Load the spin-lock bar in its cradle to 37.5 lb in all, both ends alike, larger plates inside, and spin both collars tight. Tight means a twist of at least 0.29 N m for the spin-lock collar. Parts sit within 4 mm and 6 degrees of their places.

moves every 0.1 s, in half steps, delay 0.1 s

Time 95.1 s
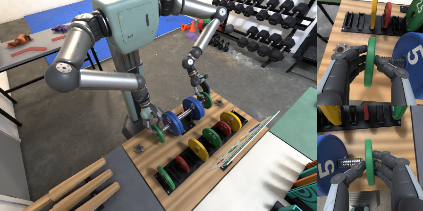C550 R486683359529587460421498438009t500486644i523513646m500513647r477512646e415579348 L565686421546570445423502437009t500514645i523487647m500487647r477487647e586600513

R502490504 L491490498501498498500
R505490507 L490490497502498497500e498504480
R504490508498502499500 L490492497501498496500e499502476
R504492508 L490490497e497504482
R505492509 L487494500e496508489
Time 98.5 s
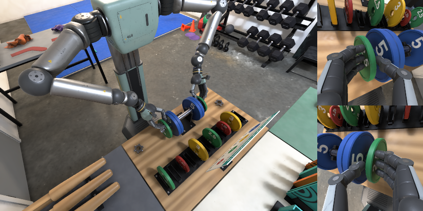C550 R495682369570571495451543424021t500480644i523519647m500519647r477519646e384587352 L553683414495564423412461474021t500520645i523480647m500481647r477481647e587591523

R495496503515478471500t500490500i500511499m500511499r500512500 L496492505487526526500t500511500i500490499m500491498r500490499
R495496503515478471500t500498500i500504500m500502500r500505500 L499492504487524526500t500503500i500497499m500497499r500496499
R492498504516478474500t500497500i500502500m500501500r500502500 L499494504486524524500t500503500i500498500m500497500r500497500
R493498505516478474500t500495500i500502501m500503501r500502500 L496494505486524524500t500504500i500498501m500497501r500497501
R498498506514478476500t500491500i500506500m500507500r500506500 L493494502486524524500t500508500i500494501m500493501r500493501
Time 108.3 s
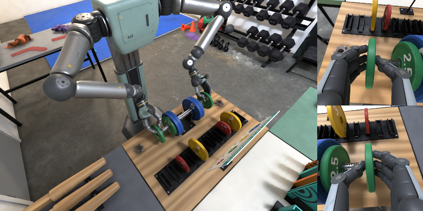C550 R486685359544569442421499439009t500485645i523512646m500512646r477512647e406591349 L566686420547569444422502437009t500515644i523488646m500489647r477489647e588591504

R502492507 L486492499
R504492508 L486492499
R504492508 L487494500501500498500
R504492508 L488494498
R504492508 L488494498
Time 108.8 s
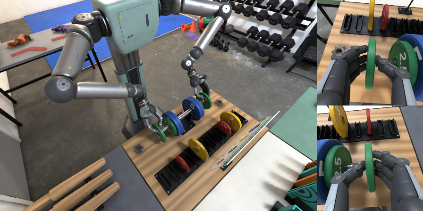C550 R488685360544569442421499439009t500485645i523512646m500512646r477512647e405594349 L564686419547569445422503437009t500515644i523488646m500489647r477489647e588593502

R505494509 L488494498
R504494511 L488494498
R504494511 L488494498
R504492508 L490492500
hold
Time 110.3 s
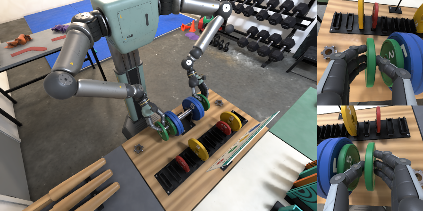C550 R492685364554570452428509431014t500484645i523516647m500516647r477516647e408584348 L559685416534569436417491446014t500517644i523485647m500485647r477486647e589590506

R498492509519474482500t500495500i500503499m500504499r500504499e429494505 L489492504488526524500t500505500i500496499m500497499r500497499e494512590
R498492509521474481500t500492500i500507499m500507499r500508499e424502508 L489490504487526523500t500508501i500491500m500491499r500491499e494500572
R497492507521474481500t500490500i500510499m500510499r500511499e420510513 L492492504486526524500t500510501i500489500m500488499r500487499e493494556
R496494505521474481500t500497501i500503500m500504500r500502501e421516519 L495494503487526526500t500502500i500497500m500495499r500495499e491500549
R496494502521474481500t500497500i500503500m500503500r500501500e428522522 L496494505488526524500t500503500i500499500m500498500r500498500
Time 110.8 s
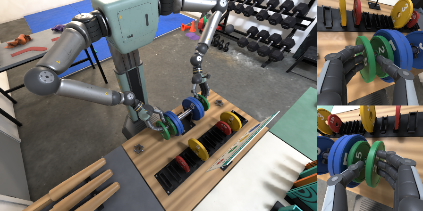C550 R493683367573565480449533421031t500476644i523525646m500524646r477525646e388586351 L556684416502565424411466469032t500525645i523475647m500475646r477475646e587591525

R495494503522474482500t500495501i500503501m500503501r500503501e440518521 L498492506487526523500t500505500i500497500m500497500r500497500
R495494503522474482500t500493500i500505501m500504501r500506500e454522519 L498492506486526524500t500507501i500495500m500496501r500495501
R496494505521476481500t500497500i500502501m500501500r500502500e463524517 L496492505487524526500t500503500i500498499m500499500r500498500
R496494505521476481500t500496500i500504500m500503500r500504500e479528514 L496492505487524526500t500504500i500496499m500497500r500497500
R498494503522476482500t500498500r500501500 L496492502487524526500t500502500i500498500
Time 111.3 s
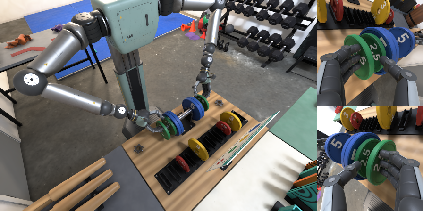C550 R492682367584554508473554420040t500471645i523529647m500529647r477529647e376591355 L555682417473554420416446492041t500530645i523470647m500471647r477472647e586591529

R501494506522476482500t500495500i500506500m500505500r500504500 L494494501486522524500t500505500i500495500m500496500r500495500
R505494509518480484500t500493500i500508500m500507500r500507500 L488494498488520521500t500507500i500494500m500494500r500493500
R513494518512488489500i500506500m500507499r500506499 L481494495493514515500t500506500m500494500r500493500
R520494523505494494500i500503500r500505499 L474494487497506507500m500496500r500495500
R521494525i500499500 L471496485
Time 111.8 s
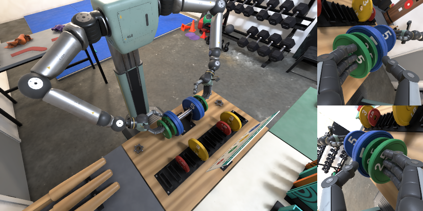C550 R493680369587538530495569428054t500465645i523537647m500537646r477537647e378595356 L554680417450538422429431512055t500536645i523463646m500463647r477464646e586594525

R521496522m500499500 L473498486i500501501
R517498517t500499500i500497500m500497501r500498500 L479498488i500502501m500501500
R511498512r500497501 L485498490i500503501m500502500r500502501
Ri500497500m500497501r500496501 Li500504500m500503500r500503500
R507496508i500496500m500496500 L491498498i500505500m500503500r500503500
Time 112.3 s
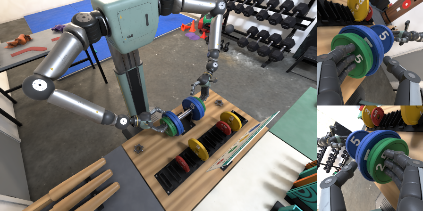C550 R496680373587537531496569428058t500463645i523538647m500538646r477539646e380596355 L549680414450538422429431512059t500537645i523461647m500461647r477461647e586595523

Rm500496500 Lm500504500r500504500
Ri500496500r500497500 Li500506500m500504500r500504500
R505494507i500496500m500496500r500496500 L493496499i500507500m500505500r500505500
R499488502 L499490502
R495482491503504500500t500497500i500499500m500498500r500498500 L507482503500498503500t500503500i500503500m500502500r500501500
R496474473508516506500t500493500i500504500m500504501r500504500 L522474497508484506500t500507500i500498500m500496500r500496500
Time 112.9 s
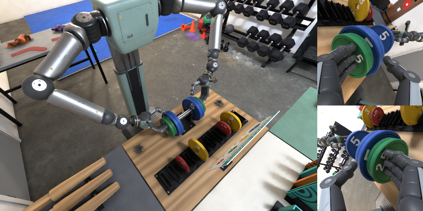C550 R496680372587538531496569428056t500463645i523536647m500537647r477537647e380596355 L550680414449538422429430512056t500537645i523463647m500463647r477463647e586595523

R498470460516528512500t500490500i500510500m500510500r500509500 L534472489516470512500t500510500i500490500m500490500r500490500
R507472452520540516500t500488500i500513500m500513500r500512500 L536472475520460516500t500512500i500486500m500487500r500487500
R516478448523546519500t500488500i500513500m500513500r500513500 L536478465525454517500t500512500i500486500m500487500r500487500
R521482448522548520500t500488500i500513500m500512500r500513500 L535482459525452517500t500512500i500487500m500487500r500488500
R521484448522550520500t500487500i500512500m500512500r500512500 L534484458525452517500t500513500i500488500m500488500r500488500
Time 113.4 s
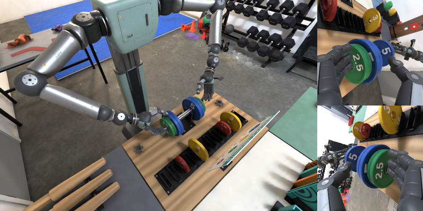C550 R499673359588546509465577448082t500449645i523550647m500550647r477550647e375591356 L560673408471547416441423477083t500551645i523450647m500450647r477450647e586591527

R522486451522548520500t500487500i500511500m500512500r500511500 L531488458525452517500t500512500i500489500m500489500r500489500e510484462
R523488452522548520500t500490500 L532488457526452518500i500492499e510486449
R524492450522548520500m500504499 L532492457527452517500e509488441
R526494449525550520500 L531496455527452517500e509484425
R527498450525550520500t500500499 L530498453525452517500
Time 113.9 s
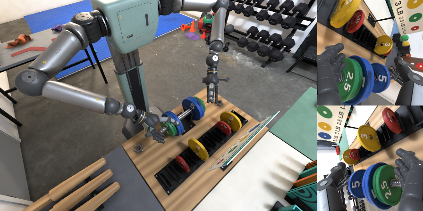C550 R504671346577562485436575483109t500436645i523562647m500563647r477562647e382588353 L569671397497562422470425441107t500563645i523438647m500438647r477438647e588588517

R527500450522548520500e583476477 L532500451525450517500
R529504451522548520500 L529504454526450518500
R529506451524548522500 L529508454526452518500
R527510453524550522500t500499500 L530510453526452518500
R529512451524550522500 L532512451527450517500
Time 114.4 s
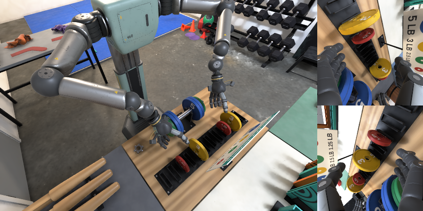C550 R512672331553580471426560531109t500436645i523562647m500563646r477562647e404584348 L578673384516580442514440421109t500564645i523437646m500437647r477437647e588585492

R529514454524548522500 L529516451527452517500
R527514457522546520500 L525516456525456517500
R521510468516536515500 L518512468518464512500
R512506482510522510500 L512506482512476507500
R502500494505510504500 L505500494
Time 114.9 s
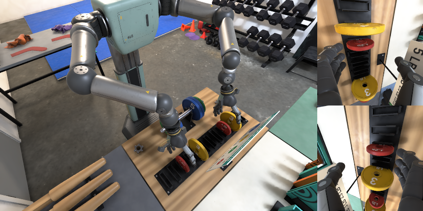C550 R519677318524593472439537570110t500435645i523562647m500563646r477562647e432584350 L586677371521593470554464424109t500564645i523437646m500437647r477437647e577585463

R499498502
hold
hold
L499500502500498500500
L499500502
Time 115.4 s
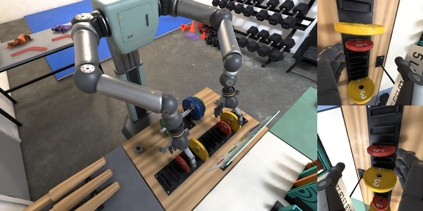C550 R519677318522594473442534574110t500435645i523562647m500563646r477562647e435585351 L587678371521594473558466426109t500564645i523437646m500437647r477437647e574586460

R500498500
hold
hold
hold
Lt500501500i500497500m500499500r500497499
Lt500504500i500491498m500496500r500489497
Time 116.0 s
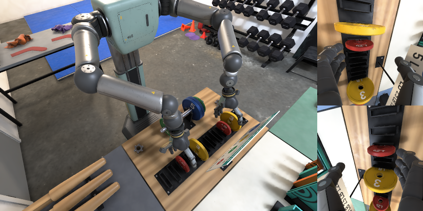C550 R520677317522594473442534574110t500435645i523562647m500563646r477562647e435585351 L587678370521594473559466427109t500564645i523437646m500437647r477437647e574586460

Lt500508500i500474492m500492500r500474492
Lt500509500i500468486m500491500r500467486
Lt500505500i500475487m500493499r500475487
Lt500504500i500487491
Li500493495m500499500r500493494
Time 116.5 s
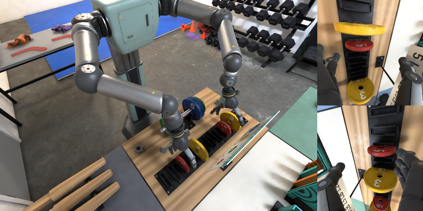C550 R520677317522594473442534574110t500435645i523562647m500563646r477562647e435585351 L587678370521594473559466427126t500573645i523404634m500427647r477403634e574586460

Li500496497
Li500497498
Ri500504499m500501500r500504499
Rt500497501i500514497m500504501r500511497
Rt500493501i500528491m500508500r500526492
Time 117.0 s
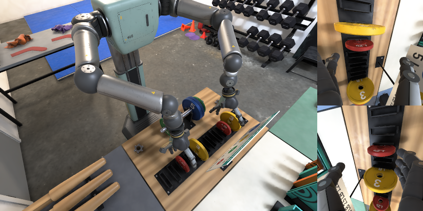C550 R520677317522594473442534574112t500434645i523567646m500565647r477566646e435585351 L587678370521594473559466427126t500576645i523397629m500426647r477398629e574586460

Rt500491500i500528489m500509500r500532486
Rt500494500i500525486r500525487
Rt500496500i500515489m500503500
Rr500507495
Rr500505496
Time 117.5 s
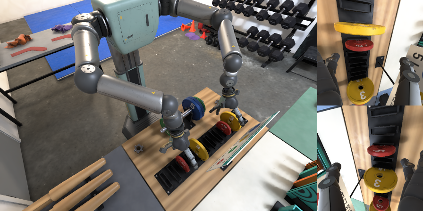C550 R520677317522594473442534574126t500425645i523600631m500574646r477599632e435585351 L587678370521594473559466427126t500576645i523397629m500426647r477398629e574586460

Rm500499500
R499502504t500504500m500496500 L498502503t500496500m500504500
R498510506t500508500m500493500 L496508502t500493500m500507500
R497526507499500502500t500510500m500491500 L494522501500502500500t500490500m500509500
R498542506t500510500m500490500 L494540501t500490499m500510499
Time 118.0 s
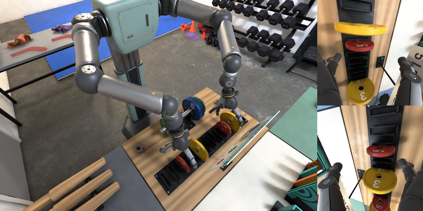C550 R519679318521594473442534574120t500430646i523602629m500568647r477603629e435585351 L587679370521594473559466426120t500570646i523397629m500432647r477398629e574586460

R499552504t500502501i500499501m500494502r500499501 L496554502t500498500m500505501
R496558502t500511502i500498502m500480502r500495504 L499560502498500499500t500490502i500503502m500518502r500503503
R498560503t500498499i500501500m500499499r500499500 L499562502t500502500i500500499m500501500r500499500
R498560503t500501498m500502498r500501499 L498558503t500499499i500499499m500499499
R500548500t500502498m500507498 L499548502t500497498m500495498
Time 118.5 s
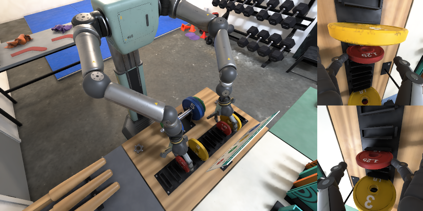C550 R519695319521594473441534574100t500438646i523602629m500556648r477600631e438593353 L586695370521594473558466426102t500563646i523399630m500443648r477398629e571595458

R500540500t500507499 L499542502t500492499m500498499
R499524502t500510500 L499524502t500490500
R496510502t500505501i500499501m500493501 L498510503t500495500m500507501r500499499
R498500503t500508501i500497503m500481501r500496504 Lt500492501i500504504m500519501r500501501
Rt500517501i500494505m500467500r500494505 Lt500483501i500506505m500533500r500504503
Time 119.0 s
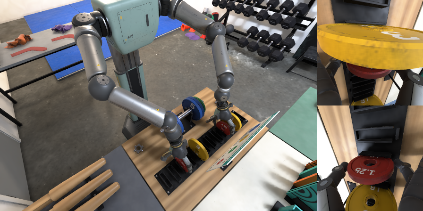C550 R519703318521594473442534574092t500444646i523602630m500554647r477602630e440599355 L586703370521594473558466426092t500556645i523398630m500446647r477399631e569600456

Rt500526499i500493506m500459495r500494505 Lt500474499i500506505m500541495r500507505
Rt500527499i500493505r500494505 Li500506505m500539495r500507505
Rt500530497i500494505m500459493r500494505 Lt500470497i500506505m500541493r500507505
Ri500493505r500493505 Li500507505r500507504
R499496502i500493504 L499494502t500472498m500542493r500507504
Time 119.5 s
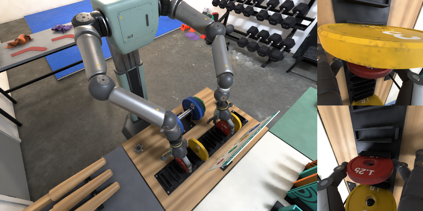C550 R519703318521594473442534574089t500446645i523593637m500552647r477594637e440599355 L586703370521594473558466426089t500554645i523406637m500448647r477408637e569600456

R498490503t500528498i500495503 L498488503r500507504
R496472505i500495503r500496503 L499472504i500504503r500507504
R495452506t500526498i500494503m500459494r500495503 L501448506t500473498i500505503m500541493r500506503
R486440517498500499500m500460494r500497502e480464487 L503426515498500499500t500474498i500504502r500506503e522456515
R474436533497500498500 L503410528497500498500i500501500m500540494r500505502
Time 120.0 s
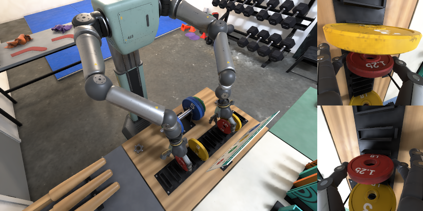C550 R519697319521594473441534574089t500446645i523584643m500553647r477586642e438596354 L586696370521594473558466426089t500554645i523414642m500447647r477418643e571597458

R466438542495500496500t500525499i500496502m500461495r500499500 L498404537495500496500i500502501
R463444547495500496500i500496502r500499500 L491406544495500496500t500475498i500504502r500502501
R460448547495500496500m500461495r500499500 L485418554495500496500
R456450549495500496500t500527498m500458493r500497501 L482432565495500496500t500474498m500543493
R454456551495500496500m500457493r500496502 L480462576495500496500i500502501m500544493
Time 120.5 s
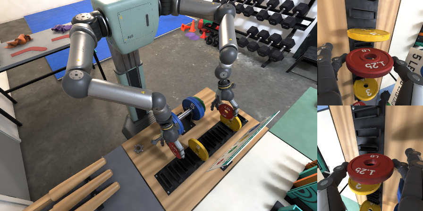C550 R509682330524592469443539572089t500446645i523578645m500553647r477584642e424588349 L585673382525592469557460428089t500553645i523418644m500447647r477422645e581584472

R452466554495500496500r500495502 L479494583495500496500
R451488555495500496500r500496502 L475524585497500498500
R451510555495500496500r500497501e467508499 L469540583495500496500e512518558
R450532552497500498500e470520502 L465550579495500496500
R453544549495500496500e473524502 L464552577495500496500
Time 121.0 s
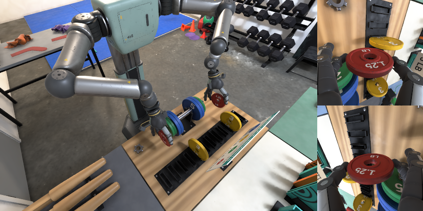C550 R496680344528589464444545570089t500447645i523578645m500553647r477578645e411586348 L578677404528589465555455430089t500553645i523419644m500447647r477422645e587585491

R457548550495500496500 L459556567495500496500
R465548557495500496500 L451558558495500496500
R477540551 L452550544497500498500
R486528537497500498500 L462536528497500498500
R493514522 L477516513
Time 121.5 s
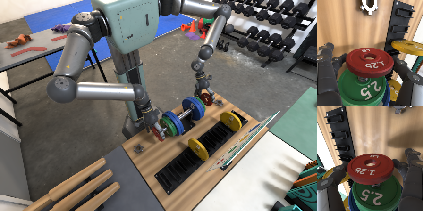C550 R488692357530587461446549568089t500447645i523578645m500553647r477578645e407595349 L567693419531587461554451432089t500553645i523420644m500447647r477423645e588594501

L491504505
hold
hold
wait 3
L496494502
hold
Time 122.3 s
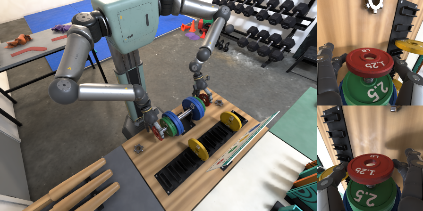C550 R487694359531587461446550568089t500447645i523578645m500553647r477578645e407596350 L565695419531587461553450432089t500553645i523420644m500447647r477423645e587596501

hold
hold
L497494500
R502494504 L494494498
R505494504 L491494495501498498500
R505494504 L491496495502498497500
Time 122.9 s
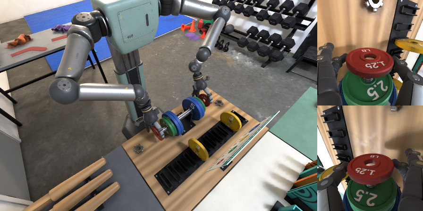C550 R488694359531587461446550568089t500447645i523578645m500553647r477578645e407596350 L565694419531587461553450432089t500553645i523420644m500447647r477423645e587596500

R503494505 L489496494
R505496507 L490494497
R507496508 L488494498
R505494509 L490494497
R505494509 L490496497
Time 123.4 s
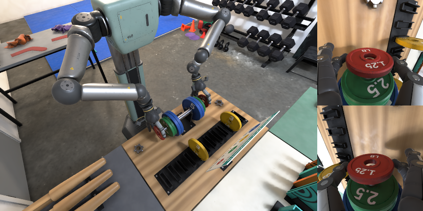C550 R490694360531587461446550568089t500447645i523578645m500553647r477578645e410597350 L562694417532587462553450432089t500553645i523420644m500447647r477423645e586597496

R505496509 L491496495
R507496508 L490496497
R507496508 L490494497
R502494507
L497494500
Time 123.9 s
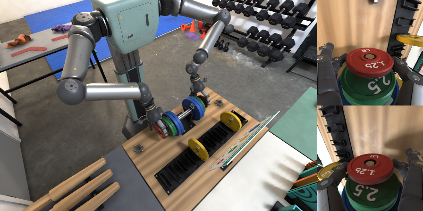C550 R492694361531587461446550568089t500447645i523578645m500553647r477578645e413598350 L560694415532587462553450432089t500553645i523420644m500447647r477423645e586598493

hold
hold
R501496506 L494496501
R504496508 L490496497
R511496512 L485496493
R515494517 L480494489
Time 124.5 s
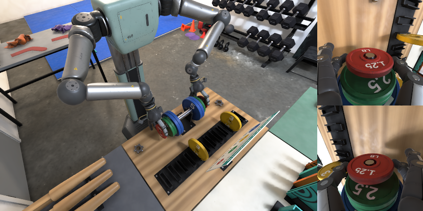C550 R493694362530587461446550568089t500447645i523578645m500553647r477578645e415598350 L559694414532587462553450432089t500553645i523420644m500447647r477423645e585599490

R516494518 L479494488
R516496518 L480496489
R512496514 L483496492e491498473
R507494511 L488494496
hold
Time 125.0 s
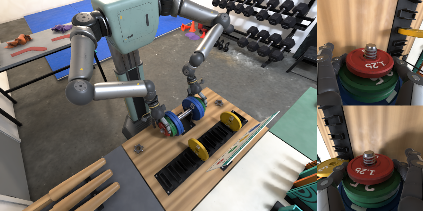C550 R497694366531587461446550568089t500447645i523578645m500553647r477578645e420600351 L556694411533587462553450432089t500553645i523420644m500447647r477423645e584600485

hold
hold
L493498499t500483500i500502500m500535498
Lt500491503i500503501m500520501r500501501
L493496499t500506503i500504501m500500503r500502501
